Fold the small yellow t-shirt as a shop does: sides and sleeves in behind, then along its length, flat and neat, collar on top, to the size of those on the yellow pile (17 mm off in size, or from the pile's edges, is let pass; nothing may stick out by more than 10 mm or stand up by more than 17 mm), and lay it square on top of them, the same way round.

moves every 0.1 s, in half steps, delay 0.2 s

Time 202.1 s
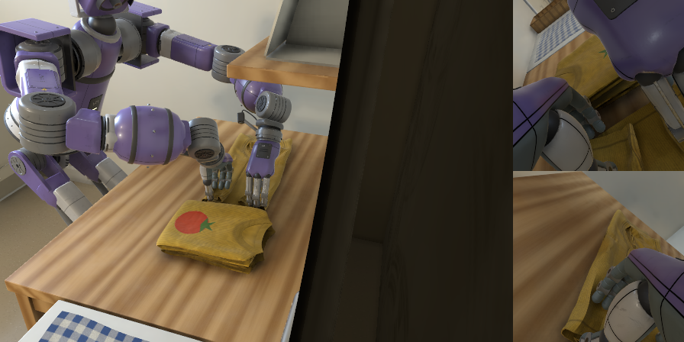C530 R479645474501600503522497598038t515520624i521574625m504573625r488574621e408582428 L506645468500600501522499598038t515480624i521427625m504426625r487426622e484588557

R500510500502500499500 L500510500
hold
hold
R501506502503500501500t500502500i500499500m500499500r500498500 L501504504t500498500i500502500m500502500r500502500
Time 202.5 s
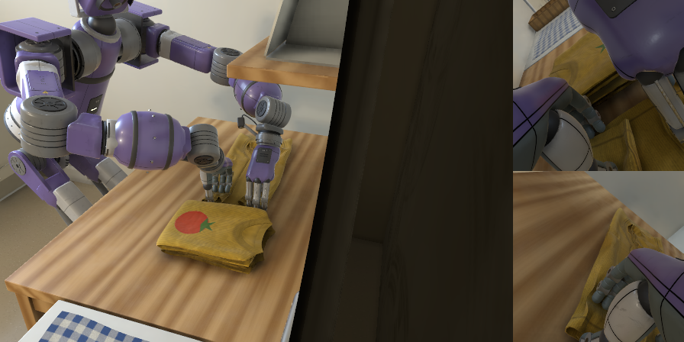C530 R479647474502600504522495597038t515520624i521573625m504573625r488574621e408584428 L506647468500600501522499598038t515480624i521427625m504427625r487426622e483589556

R502504506504500501500t500505500i500496500m500496500r500496500 L502504506t500495500i500505500m500505500r500505500
R501504508r500496500 L502504508
R501506508502498499500i500496500m500496500r500496500 L502504508t500495500i500505500m500505500r500505500
R501506508t500504500i500496500m500496500r500496500e503498501 L502504508t500496500i500505500m500505500r500505500
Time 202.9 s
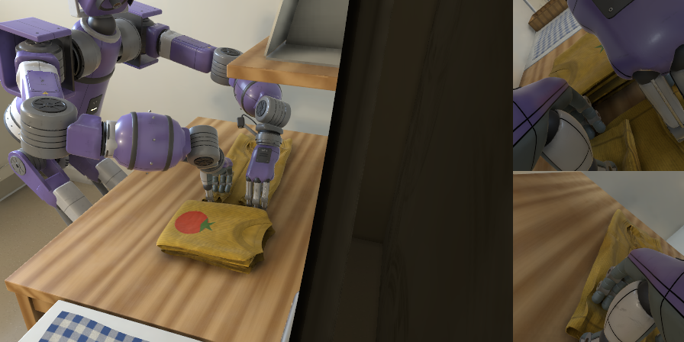C530 R480647474501600506522494597034t515522624i521571625m504570625r488571621e408584428 L506647468500600501522499598033t515478624i521430625m504430625r487429622e484589557

R502506508t500504500i500496500r500496500e503496501 L502504506t500496500i500505500m500505500r500505500
R502506508i500496500m500496500r500496500 L502504506t500496500i500506500m500505500r500505500e504494505
R501504508t500504500i500496500m500496501r500496500 L502504508t500496500i500506500m500505500r500505500
R500504506t500504500i500496500r500496500 L502504508t500496500i500506500m500505500r500505500
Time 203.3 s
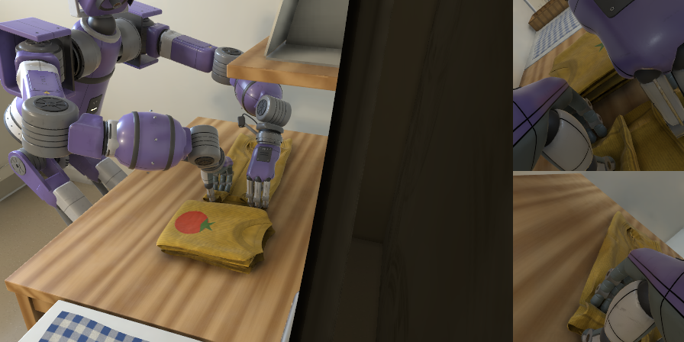C530 R480647476502600506521493597025t515526624i521566625m504566624r488567621e409584429 L506647470500600501522499598022t515473624i521435626m504435625r487435622e484588558

R500506506t501504500i500496500m500496500r500496500 L502504508t500496500i500506500m500505500r500505500
R501506508t501505500i500496500m500495500r500496500 L502504508t500496500i500506500m500505500r500505500
R501506508i500496500r500496500 L502504508t500496500i500507500m500505500r500505500
R501506508t500505500i500496500m500496500r500496500 L502504508t500496500i500507499m500505500r500505500
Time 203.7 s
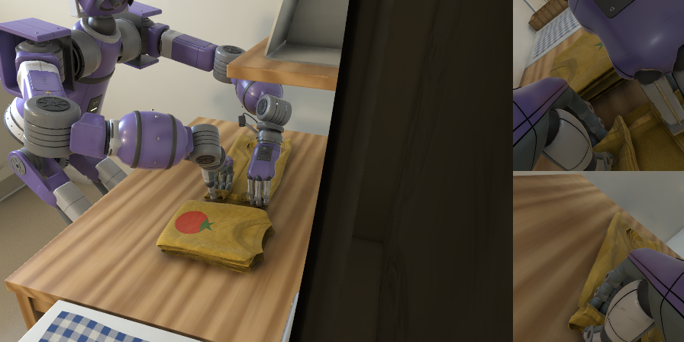C530 R480647477502600506521493597018t515529624i521561625m504561625r488562621e410584429 L507647471500600501522499598011t515468624i521442626m504441625r487441622e485588560

R500506506t500506499i500496500m500496500r500496500 Lt500495500i500508499m500506500r500505500
R501506504t500501499i500496500m500496500r500496500 L501506504t500494500i500509498m500506500r500505500
R501506502i500495500m500495500r500496500 L501506504t500495499m500507499r500505500
Ri500495500m500495500r500496500 Lt500498499i499503499m500508499r500505500
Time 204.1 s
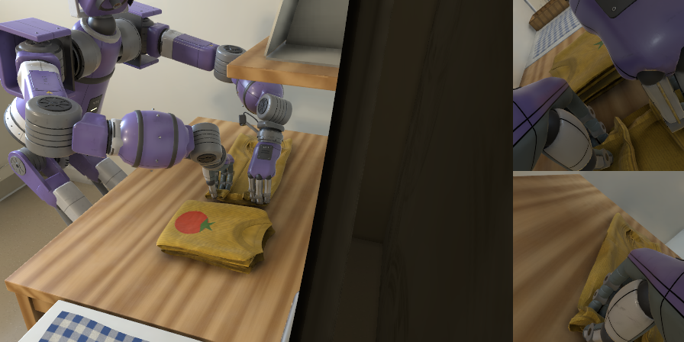C530 R480647479502600506521493597012t514530625i521557625m504557625r488557621e410584429 L507647472500600501522499598006t515467625i521446627m504445626r487447622e485588561

Ri500495500m500495500r500495500 Lt501481494i498511496m501507497
Ri500494499m500494499r500495500 Lt503467486i498518492m501509494
Rt501502500i500493498m500494499r500495500 Lt506456479i497524488m502511493
Ri500496499m500499499r500496500 Li498524488m501511493
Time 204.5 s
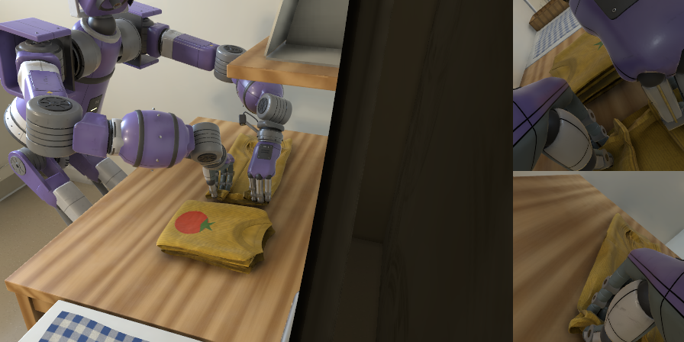C530 R481647479502600507521493598010t514529624i521553626m504553626r488552622e410584429 L507647472500600501522499598002t515467625i521450626m504450626r487453622e486588561

Rt502517496i499491497m500495498 Lt506458479
Rt503531489i498484493m501492495
Rt505540482i498478489m501488494
Ri497477488m501487493
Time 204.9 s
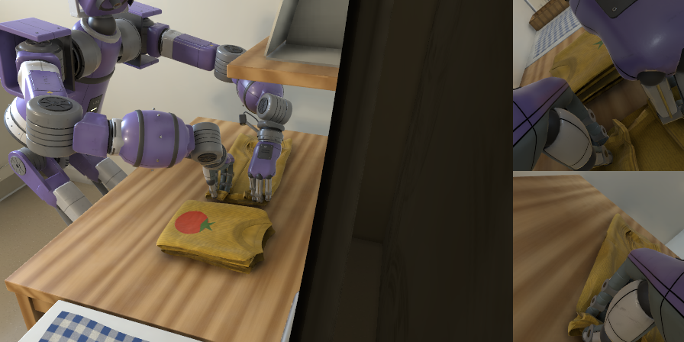C530 R481647479502600507521493598006t515530624i521550626m504552626r488548622e410584429 L507647472500600501522499598001t515465625i521449626m503450626r487453622e486588561

Rt505538482m500486493
hold
hold
Rt505538482i497476488m502485493
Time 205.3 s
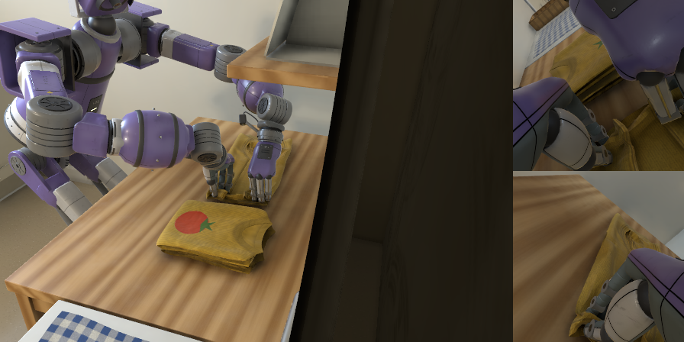C530 R481647479502600507521493598004t515533624i521550626m504552626r488548622e410584429 L507647472500600501522499598001t515465625i521449626m502450625r487453622e486588561

Ri497476487
Rt505539481
Ri497476487
Rm502485492
R499504498 L500502500
R499496498 L501494502
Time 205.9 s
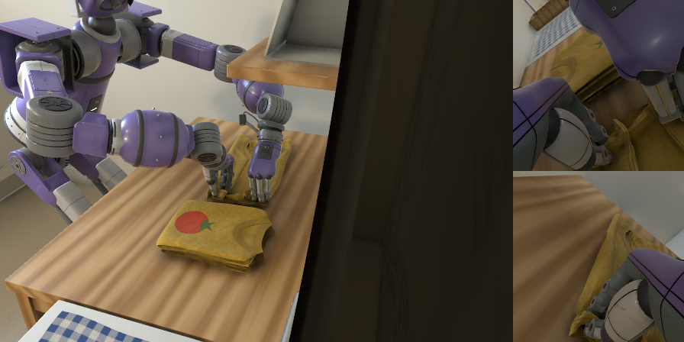C530 R481646479502600507521493598003t515533624i521550626m503551626r488547622e410584429 L507647472500600501522499598001t515465625i521449626m502450625r487453622e486588561

R500488500 L501486502498500501500
R499480503498500501500 L501480502
R499476504496500501500 L501476502498500501500
R501474504 L501474504
